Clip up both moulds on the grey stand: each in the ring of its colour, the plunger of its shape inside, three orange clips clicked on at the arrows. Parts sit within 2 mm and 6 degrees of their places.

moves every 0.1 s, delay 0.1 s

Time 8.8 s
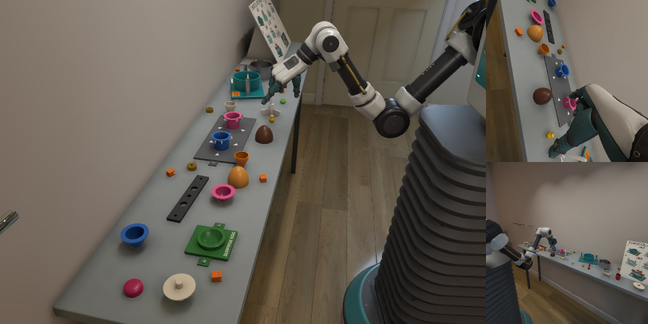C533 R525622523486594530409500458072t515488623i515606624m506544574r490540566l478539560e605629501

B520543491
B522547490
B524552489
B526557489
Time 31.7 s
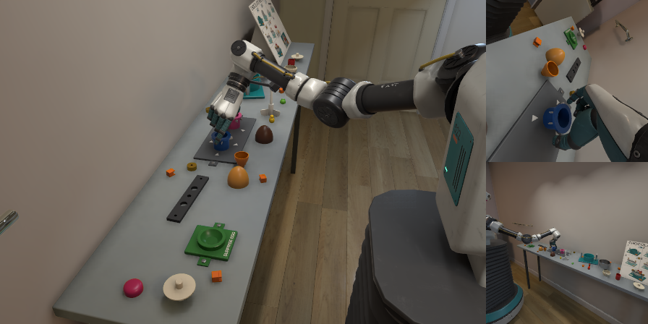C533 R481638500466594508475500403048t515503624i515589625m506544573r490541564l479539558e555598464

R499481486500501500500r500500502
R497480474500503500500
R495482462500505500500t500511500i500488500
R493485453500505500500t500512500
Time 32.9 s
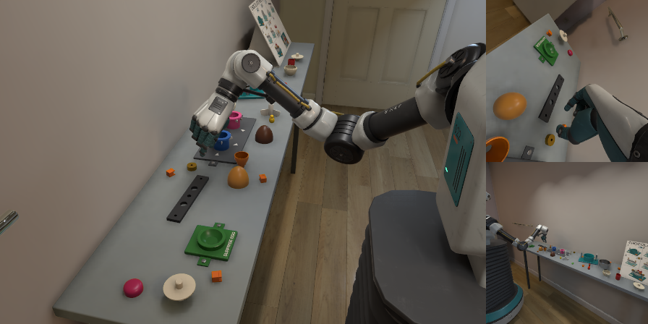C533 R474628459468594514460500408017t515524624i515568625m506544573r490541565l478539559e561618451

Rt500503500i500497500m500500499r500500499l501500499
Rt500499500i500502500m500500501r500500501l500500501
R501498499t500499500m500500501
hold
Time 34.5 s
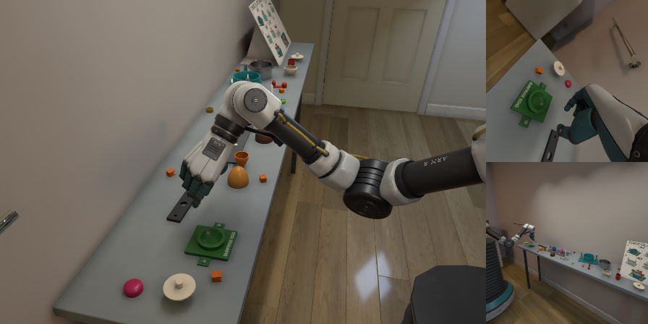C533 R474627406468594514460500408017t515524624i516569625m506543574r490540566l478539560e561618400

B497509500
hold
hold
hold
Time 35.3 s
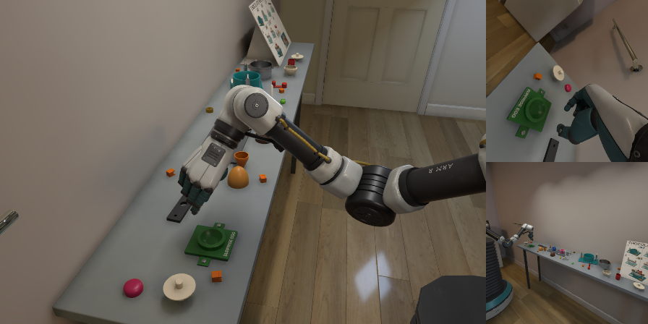C533 R474627404468594514460500408017t515524624i516569625m506543574r490540566l478539560e561618397

hold
R499498490500501500500
R497497478500503500500
R495498464500504500500
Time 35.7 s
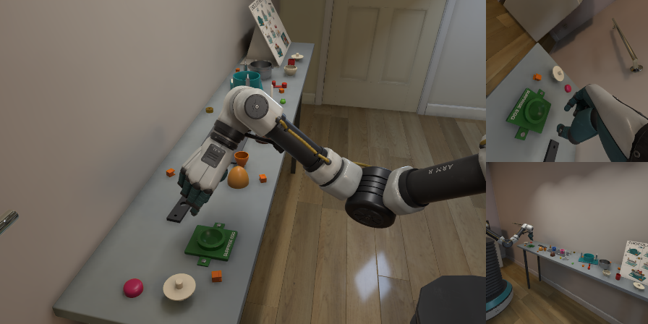C533 R473627401468594514459500409017t515524624i516569625m506543574r490540566l478539560e560620395

R493498454500506500500
R492499447500507499500
R491499445500507499500
R492501446500507499500
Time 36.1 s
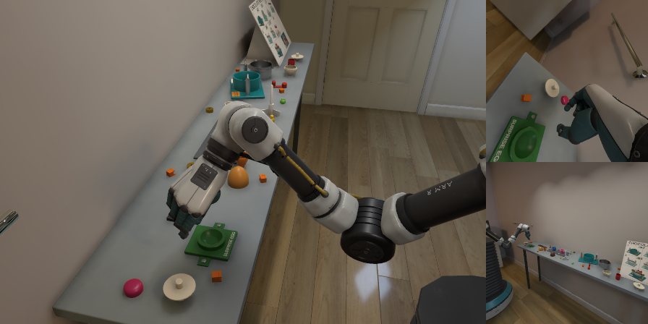C533 R470628382470594516451500413017t515524624i516569625m506543574r490540566l478539560e553627374

R493503450500507500500
R495506462500505500500
R497508475500504500500
R499507488
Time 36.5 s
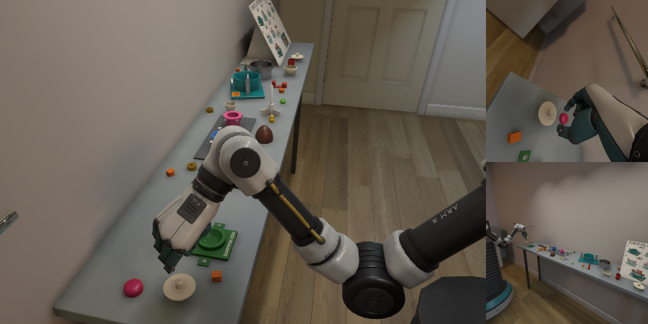C533 R467630366472594518444499417017t515524624i516569625m506543574r490540566l478539560e549629353

hold
hold
R500498499
hold
hold
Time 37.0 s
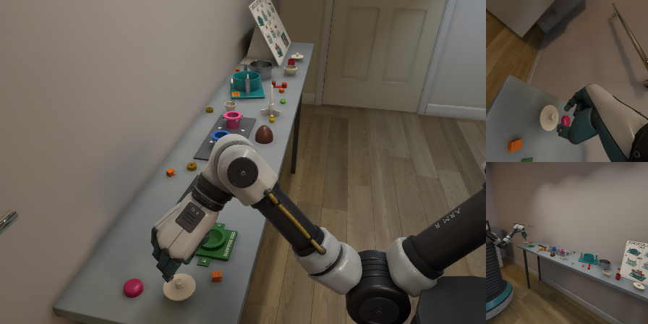C533 R467631365472594518444499417017t515524624i516569625m506543574r490540566l478539560e550630351

R500505498
R500512498501500500500
R500516498
R501515499
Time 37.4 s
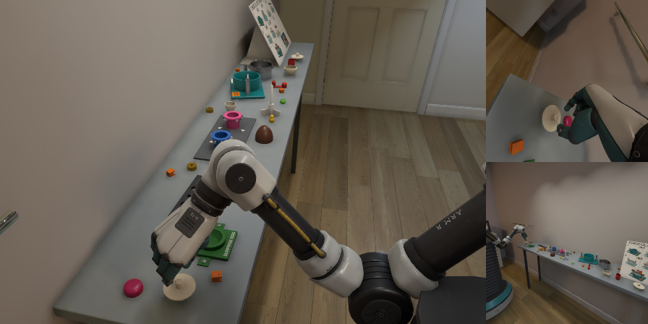C533 R467636365472594519444500417017t515524624i516569625m506543574r490540566l478539560e551631350

R501512499
R501508499
hold
R501501499
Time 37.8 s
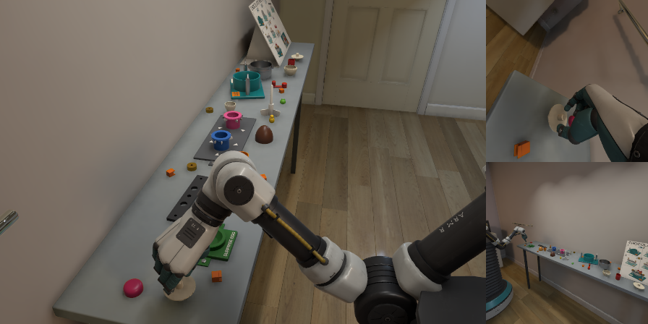C533 R467640365472594519444500417017t515524624i516569625m506543574r490540566l478539560e553632350

hold
Rt500505500i500497500
hold
Rt500505500i500497500
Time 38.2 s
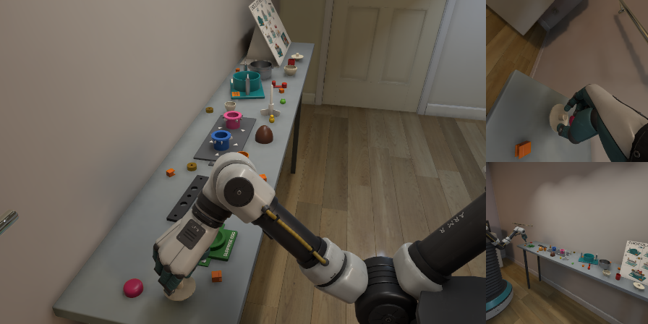C533 R467640365472594519444500417012t515528624i516567625m506543574r490540566l478539560e553632350

Rt500504500i500497500
Rt500504500i500497500
Rt500504500i500497500
Rt500504500i500496500
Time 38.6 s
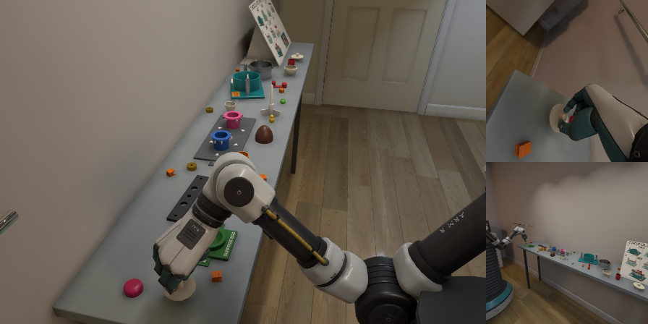C533 R467640365472594519444500417006t515533624i516564625m506543574r490540566l478539560e553632350

Rt500504500
Rt500504500i500496500
Rt500501500i500499500
Rt500504498i500495498m500500499r500500499l501500499
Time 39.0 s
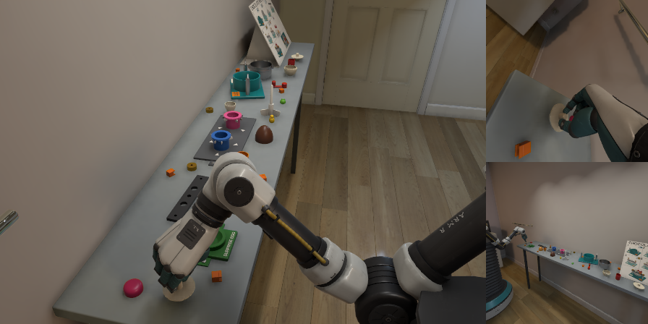C533 R467640365472594519444500417002t515535625i516562626m506543574r490540566l478539560e553632350

Rt500509497i501491497m500500497r500500497l501500497
Rt501511496i502490496
Ri501491497m500500497r500500497l501500497
Ri501491497m500500497r500500497
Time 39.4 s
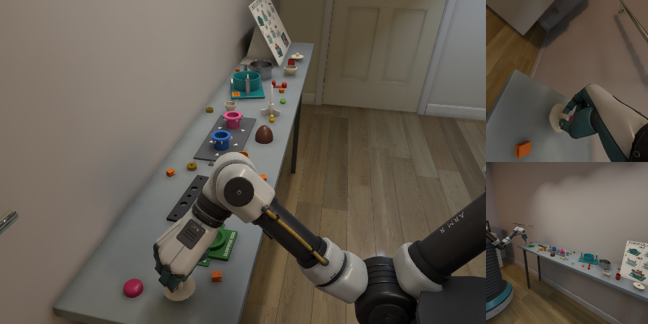C533 R467640365472594519444500417001t515536624i516560625m506544571r490540563l479539556e553632350

Rm500500497l500500498
Rm500500497r500500497l500500498
hold
Rm500500497r500501497l500501498
R500497499
R500489501m500500497l500501498
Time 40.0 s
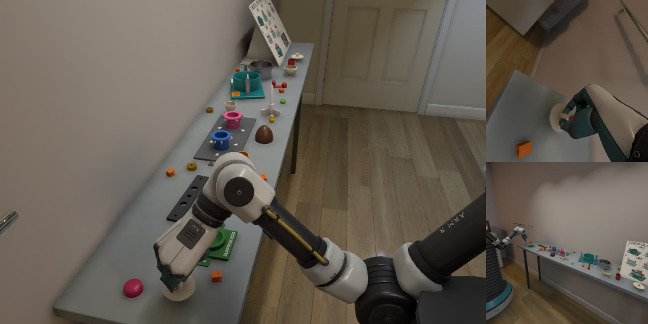C533 R467640365472594519444500417001t515536624i516560625m506544566r490541558l479540553e553632350

R501479506500502500500m500500497r499501498
R501471519500505500500
R501468532500507500500
R501469542500509500500m500501499r500502499l500501499
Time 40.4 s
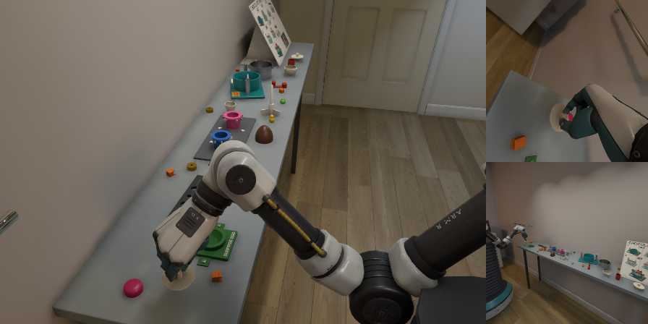C533 R467632370473594520441500420001t515536624i516560625m507544563r490542556l478541551e550629358

R501473544500509500500
R501480537500507500500
R501486526500505500500
R501492513
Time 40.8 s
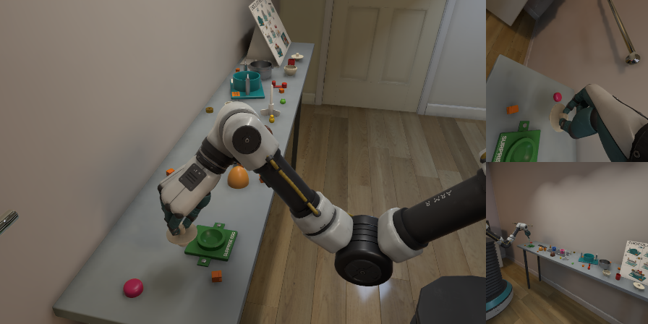C533 R467623387476594523432500427001t515536624i516560625m507545562r490543556l478542551e550625373

R501496504
hold
hold
B500497500
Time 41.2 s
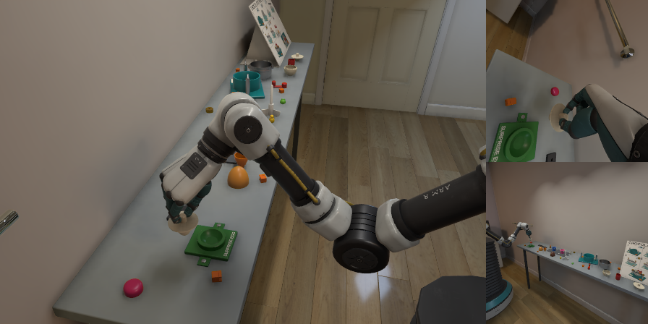C533 R468622389476594523431500428001t515536624i516560625m507545562r490543556l478542550e550625375

B500488500
B500477500
B499465500
B499457500
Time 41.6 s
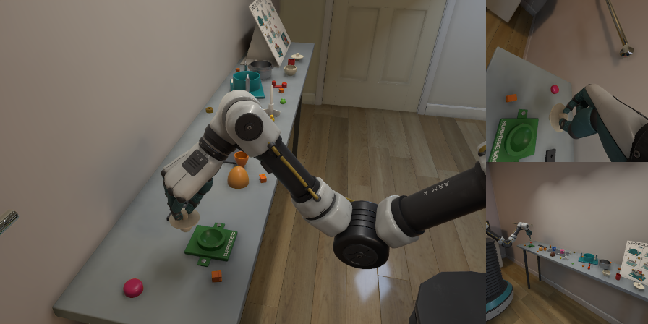C533 R469622395476594523431500428001t515536624i516560625m507545562r490543556l478542550e553625384

B499453500
B499453500
B499456501
B500463501
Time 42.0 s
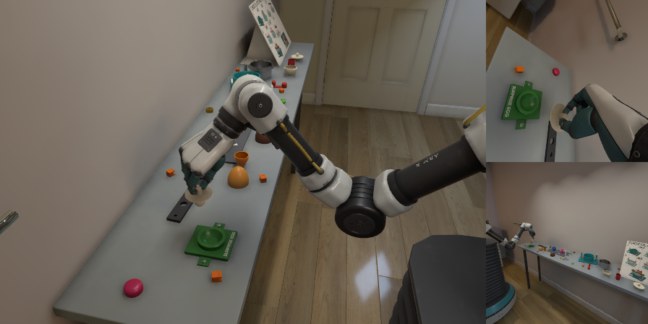C533 R474622417476594523431500428001t515536624i516560625m507545562r490543556l478542550e557625404

B500473500
B500484500
hold
hold
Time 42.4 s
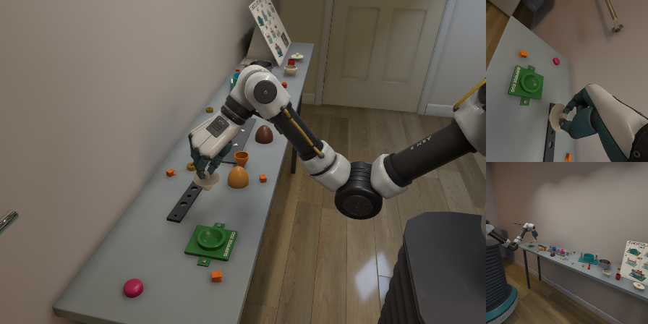C533 R476622426476594523431500427001t515536624i516560625m507545562r490543556l478542550e558625410

hold
hold
hold
hold
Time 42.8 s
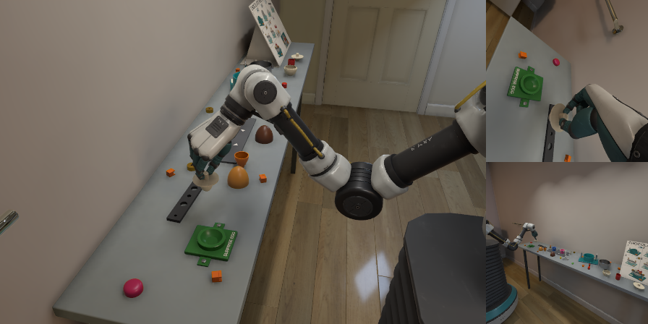C533 R476622425476594523431500427001t515536624i516560625m507545562r490543556l478542550e559625411

hold
hold
R501498508500502500500
R502498520500504500500
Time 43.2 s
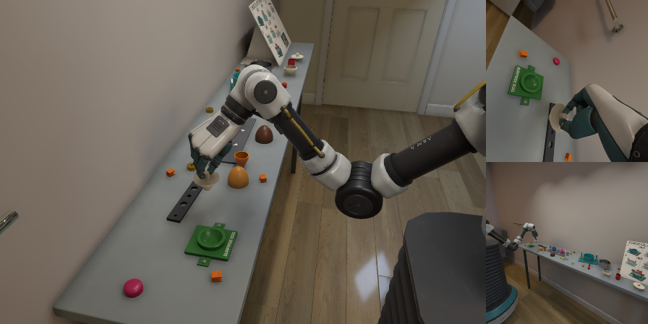C533 R476622426476594523431500427001t515536624i516560625m507545562r490543556l478542550e559625412

R503498535500507500500
R503498544500509501500
R503497550500511501500
R504498553500511501500
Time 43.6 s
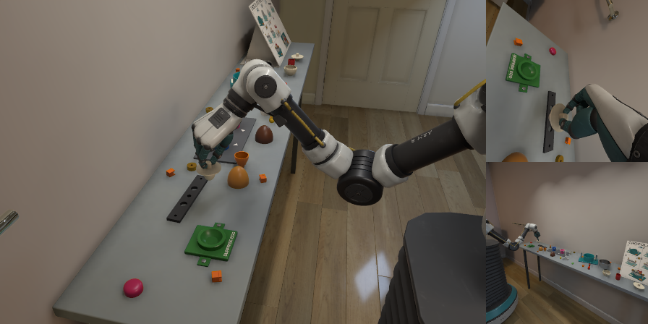C533 R477622441478594525424500435001t515536624i516560625m507545562r490543556l478542550e564621425

R503498554500511501500
R503498554501511501500
R503498553501512501500
R504498554501512501500
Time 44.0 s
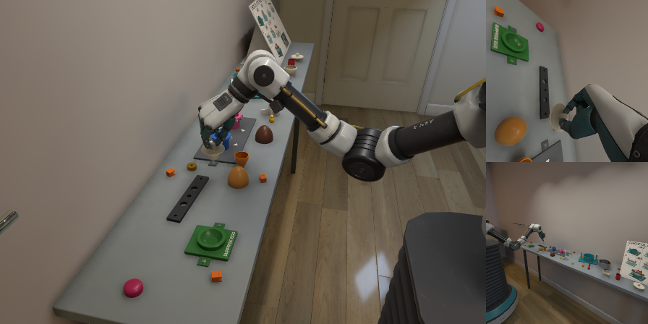C533 R478622463481594528415499447001t515536624i516560625m507545562r490543556l478542550e569614437

R504499554500511501500
R503500553500511501500
R503501551501511500500
R503502548501511500500
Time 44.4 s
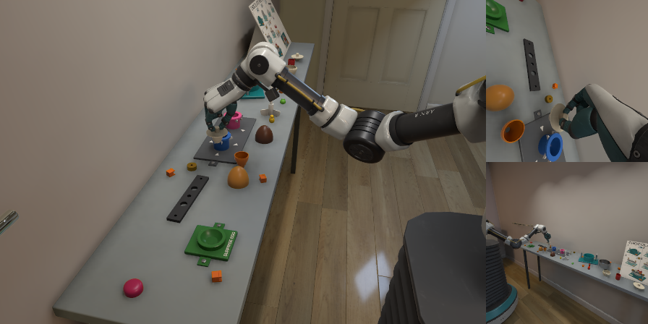C533 R480623485486594530408498462001t515536624i516560625m507545562r490543556l478542550e569607444

R503504537501508501500
R502506524501506501500
R502505511
hold
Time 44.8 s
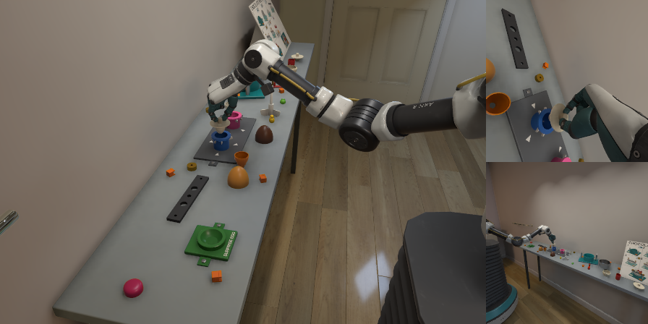C533 R481625499489594532404498472001t515536624i516560625m507545562r490543556l478542550e568604445

R501498499
hold
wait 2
R500503499
R500509499500501500500
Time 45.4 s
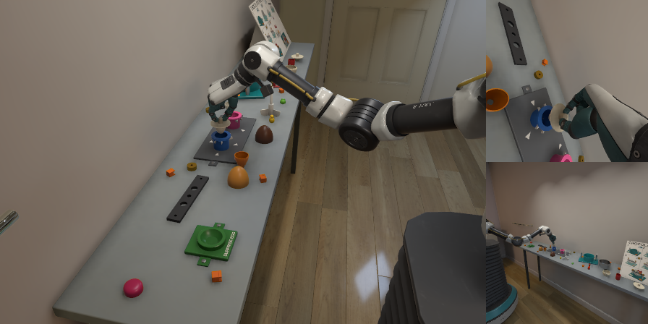C533 R481626500488594533404498472001t515536624i516560625m507545562r490543556l478542550e568604445

R501513498
R501513498
R501512499
R501511499
